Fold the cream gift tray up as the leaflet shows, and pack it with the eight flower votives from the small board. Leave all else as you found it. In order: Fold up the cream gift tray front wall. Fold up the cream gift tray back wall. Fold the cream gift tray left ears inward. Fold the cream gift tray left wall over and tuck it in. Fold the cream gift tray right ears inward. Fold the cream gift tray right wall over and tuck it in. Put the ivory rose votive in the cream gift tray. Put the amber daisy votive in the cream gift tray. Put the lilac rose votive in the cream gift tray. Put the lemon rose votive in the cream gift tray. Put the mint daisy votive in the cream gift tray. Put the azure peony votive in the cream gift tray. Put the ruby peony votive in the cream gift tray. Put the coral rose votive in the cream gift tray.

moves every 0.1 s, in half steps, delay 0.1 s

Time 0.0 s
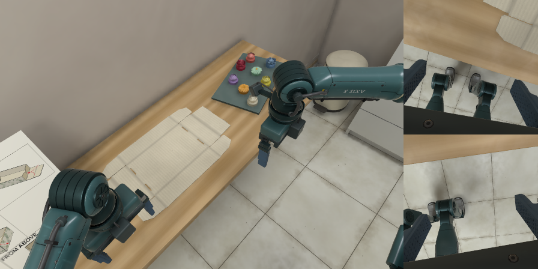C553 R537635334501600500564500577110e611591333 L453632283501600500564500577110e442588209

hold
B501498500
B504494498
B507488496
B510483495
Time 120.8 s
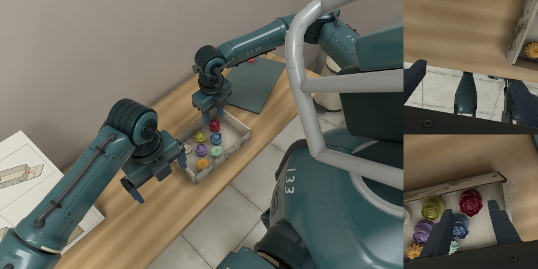C553 R499647373500600500575500566044e570589400 L469627310500600500575500566110e433583245

R528472558499506499500
R543482590499508499500
R555486615500510500500
R559490625500512500500
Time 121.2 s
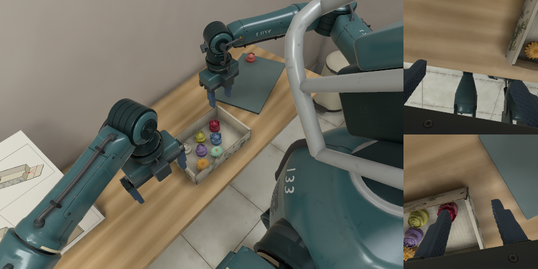C553 R508642392500600500579500562053e582588402 L468627310500600500575500566110e433583245

R559494625500512500500
R557498617501512499500
R552500610501510499500
R549502604501510501500e530498498
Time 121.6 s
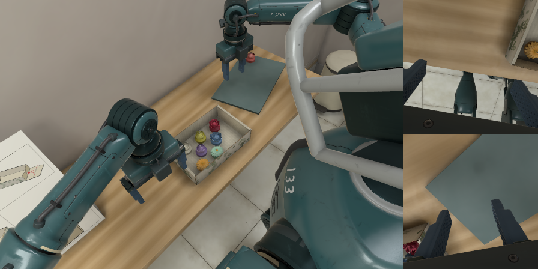C553 R520641418500600500584500554053e593589403 L469627310500600500575500566110e433583245

R549506604501510501500
R549506604501510499500
R549508604501510499500
R549512604500510500500
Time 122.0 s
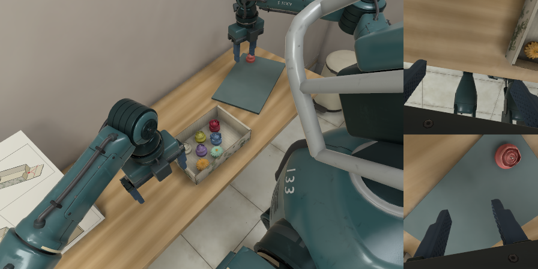C553 R530643441500600500588500548053e595590403 L468627310500600500575500566110e433583245

R546514596500508500500
R529510559
R506502520503502500500
hold
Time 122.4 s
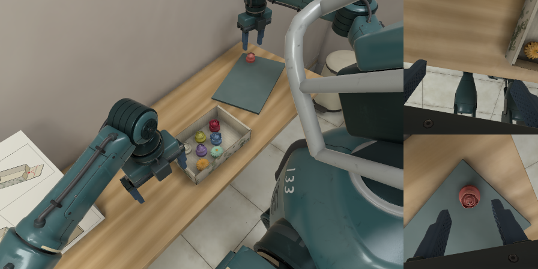C553 R537645455500600499590500544053e592591403 L469627310500600500575500566110e433583245

R499500499
R500504500
R499520499
R499540499
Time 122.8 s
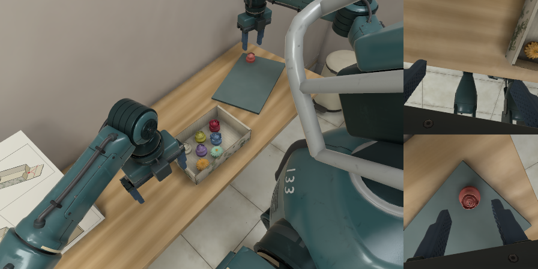C553 R537646454500600500590500544053e592592403 L469627310500600500575500566110e433583245

R500562500
R500570500500500500496
R500550500
R500520500500500500496
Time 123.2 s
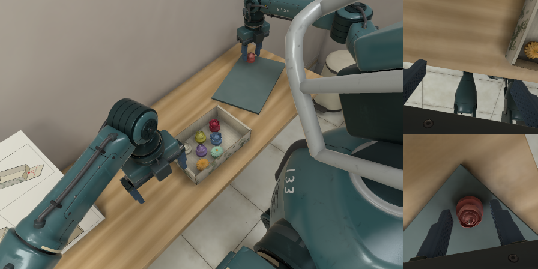C553 R537659454500600500590500544049e592597403 L469627310500600499575500566110e433583245

R499504499
R499500499500500500496
R500500500
R500500500500500500496
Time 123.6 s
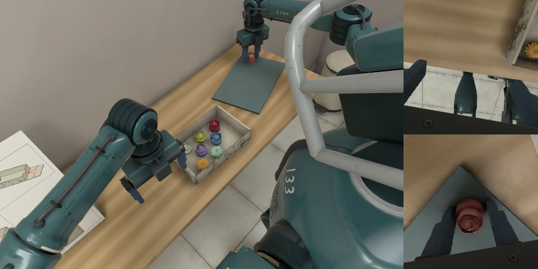C553 R537660454500600500590500544041e592597403 L469627310500600499575500566110e433583245

hold
R500488500500500500496
R500464500
R500446497500500500496
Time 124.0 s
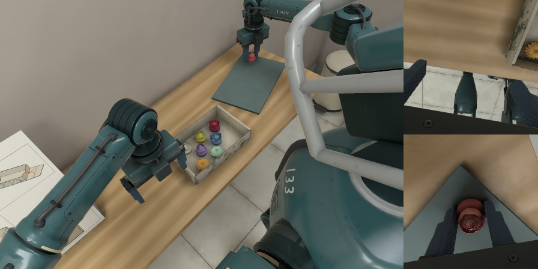C553 R537656454500600500590500544035e592596403 L469627310500600499575500566110e433583245

R500440492
R496446479
R488462461500498500500
R482478435500494500500e531484497
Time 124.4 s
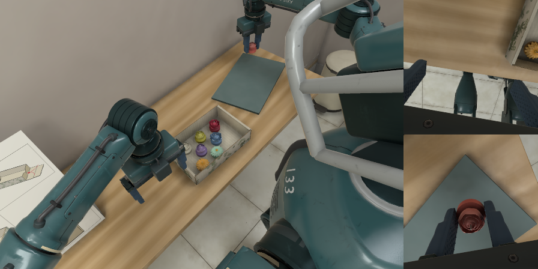C553 R535645449500600500589500545035e595591403 L469627310500600499575500566110e433583245

R475484408500492500500
R468486387500492500500
R465490373497490500500
R464494367497490500500
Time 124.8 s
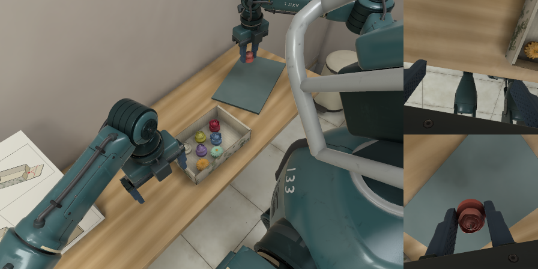C553 R529642426500600501586500551035e601590402 L469627310500600499575500566110e433583245

R465496370499490499500
R466498377499490499500e482490502
R468500384499490501500
R469502389499490501500
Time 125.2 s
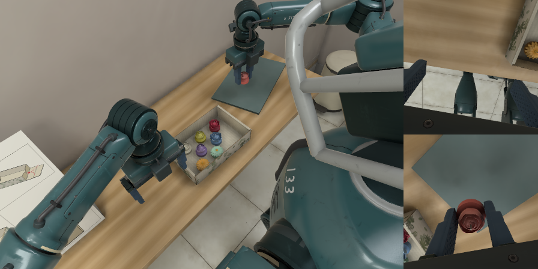C553 R523641399500600501582499557035e598588403 L468627310500600499575500566110e433583245

R469504389497490500500
R469508391499492499500
R469510391500492500500
R469510391499492501500e432494495
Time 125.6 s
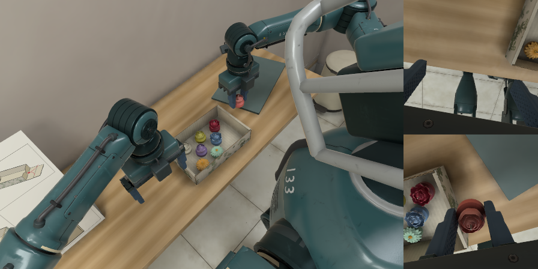C553 R516643375500600501578499562035e586588403 L469627310500600499575500566110e433583245

R470512393499492501500e424494490
R476512413500492500500e436498491
R488506455
hold
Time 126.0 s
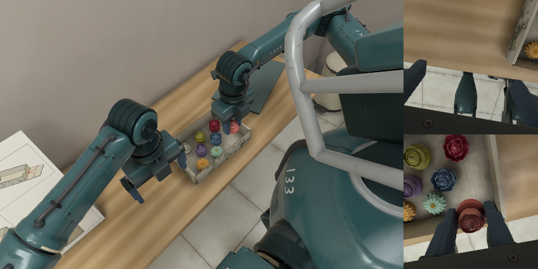C553 R512645357500600501575499566035e573587401 L468627310500600499575500566110e433583245

hold
hold
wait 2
R499500501
R499500501
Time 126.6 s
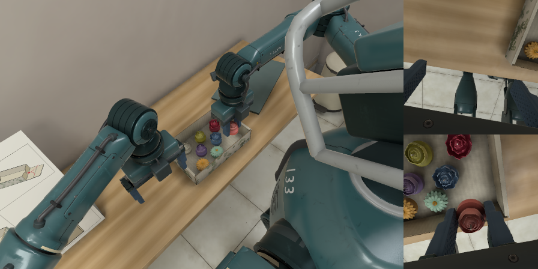C553 R512645357500600500575500566035e573587401 L469627310500600500575500566110e433583245

hold
hold
R501532501
R501562501
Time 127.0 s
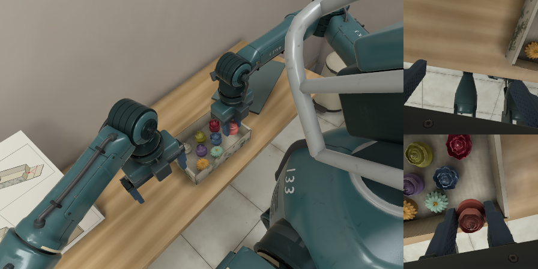C553 R512647357500600501575500566035e573589401 L469627310500600500575500566110e433583245

R501566501
R500554500
R500540500
R500528500500500500510
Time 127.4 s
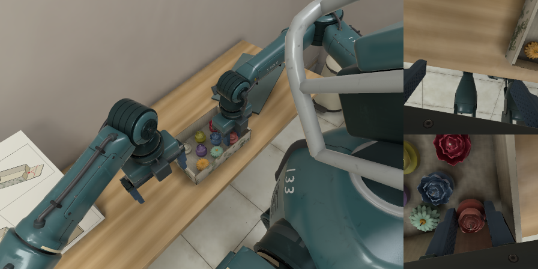C553 R512660357500600500575500566035e573595401 L469627310500600500575500566110e433583245

R500514500500500500509
hold
R500500500
hold
R500500500
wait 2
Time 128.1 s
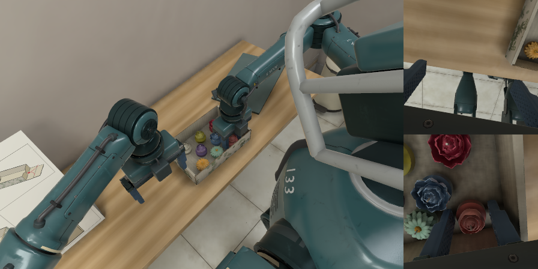C553 R512661357500600500575500566044e572596401 L469627310500600500575500566110e433583245

R500464500
R500430500
R500422500
R500426497499500499540
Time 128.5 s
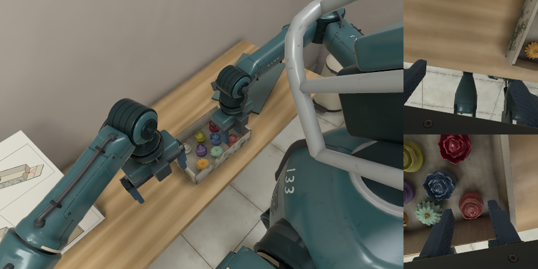C553 R512650357500600501575500566044e573590401 L469627310500600500575500566110e433583245

R501428493499500499540e499458496
R504430487500500500540
R505432477500500500540
R507434467500500500540
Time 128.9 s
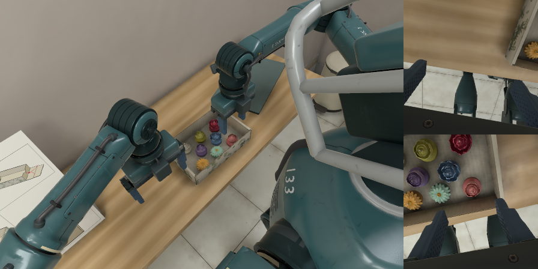C553 R513634355500600500575500566071e573582400 L469627310500600499575500566110e433583245

R509436459500500500539
R511442455
R507466470
R503490489
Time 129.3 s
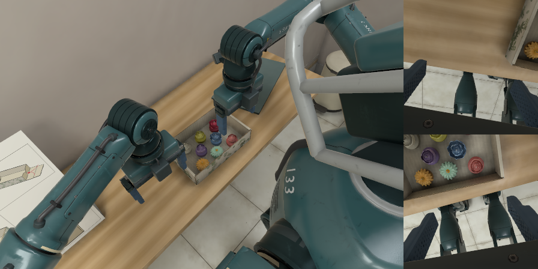C553 R514623347500600501575500566100e569575398 L469627310500600500575500566110e433583245

hold
hold
hold
hold
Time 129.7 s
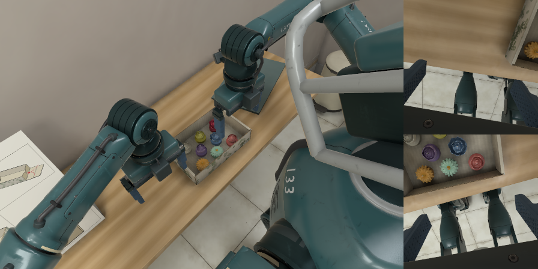C553 R515623346500600500575500566110e569575398 L469627310500600500575500566110e433583245

hold
hold
hold
hold
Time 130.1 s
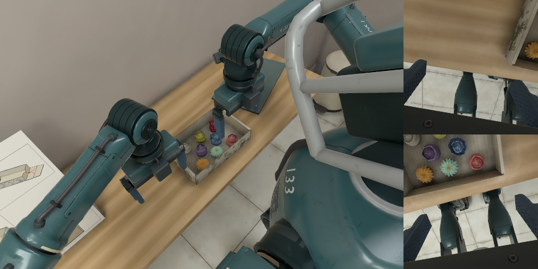C553 R515623346500600500575500566110e569575398 L469627310500600500575500566110e433583245

hold
hold
hold
hold
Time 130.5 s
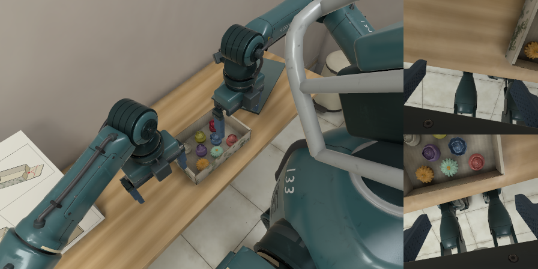C553 R515623346500600500575500566110e569575398 L469627310500600500575500566110e433583245

done
